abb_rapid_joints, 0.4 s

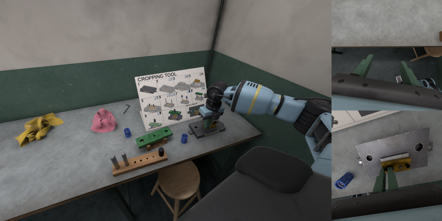R joints 78 73 -60 96 -101 86 33, 461 -482 62, -1 0 -100, -21 -98 0, 8. L joints 60 74 -35 127 -109 73 20, 461 329 146, 42 -20 -89, -44 -90 0, 68. Torso joints 426. Base. Head -32 39. Camera 176 -45 546, 66 -41 -63, -53 -85 0
T_ROB_R: MoveAbsJ [77.6,72.9,-59.7,95.9,-100.6,86.1,32.8], vmax, fine, tool0;
T_ROB_R: g_MoveTo 7.7;
T_ROB_L: MoveAbsJ [60.1,74.3,-34.9,127.1,-108.5,72.9,20.0], vmax, fine, tool0;
T_ROB_L: g_MoveTo 67.9;
Set_torso [426.2];
Set_base [0.0,0.0,0.0];
Set_head [-32.0,39.1];

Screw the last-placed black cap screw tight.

T_ROB_R: MoveAbsJ [76.4,72.6,-58.2,96.2,-101.1,86.3,53.6], vmax, fine, tool0;
T_ROB_R: g_MoveTo 17.7;
Set_base [0.0,-0.1,0.0];
